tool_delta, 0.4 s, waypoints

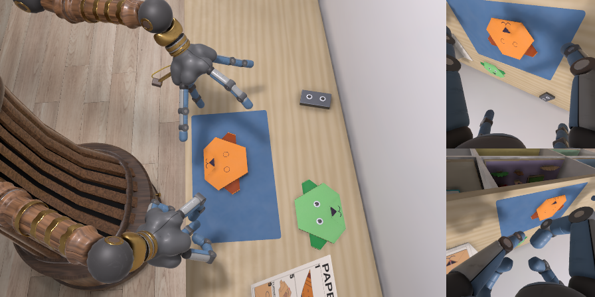R -126 967 315, 44 77 47, 52 -64 57, 15, tips 0 0 179, 34 0 132, 0 34 132, -34 0 132. L -61 937 643, 51 77 -39, -61 64 46, 195, tips 0 110 179, 146 0 158, 0 -109 179, -145 0 159. Base. Camera 1077, -5 88 47, 100 6 0

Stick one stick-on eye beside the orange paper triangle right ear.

R499500501500500500501t500498500i500500500m500500500r501500500 L499500501500500500500t500499500i499500500m500500500r499500499 B559500500
